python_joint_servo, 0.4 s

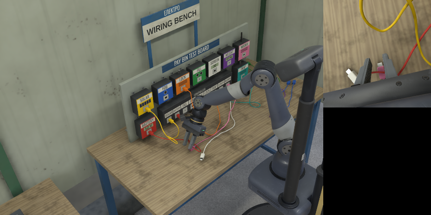R joints -28 28 93 36 51 -87, 422 310 50, -3 50 -87, 100 7 1, 27. Torso joints 405. Base. Camera -602 1150 1242, 67 -46 -58, -62 -78 -8
arm.servo_j([-0.494, 0.497, 1.622, 0.623, 0.888, -1.518])
arm.gripper.move(0.027)
torso.move(0.405)
base.move(0.000, 0.000, 0.000)

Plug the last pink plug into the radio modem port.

arm.servo_j([-0.515, 0.528, 1.632, 0.653, 0.838, -1.546])
